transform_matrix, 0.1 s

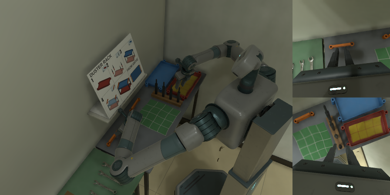R 559 -143 183, 25 -4 -97, -15 -99 0, 40. L 583 382 94, 48 19 -85, 36 -93 0, 20. Base. Camera -320 914 1474, 53 -45 -72, -66 -75 -1
right matrix: 0.955 -0.153 0.253 0.559 -0.147 -0.988 -0.042 -0.143 0.257 0.002 -0.967 0.183; gripper: 0.040
left matrix: 0.799 0.355 0.485 0.583 0.303 -0.935 0.185 0.382 0.519 -0.001 -0.855 0.094; gripper: 0.020
base: 0.000 0.000 0.000

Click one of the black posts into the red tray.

right matrix: 0.955 -0.152 0.256 0.560 -0.147 -0.988 -0.039 -0.143 0.259 -0.001 -0.966 0.123
left matrix: 0.799 0.355 0.485 0.583 0.303 -0.935 0.185 0.381 0.519 -0.001 -0.855 0.094
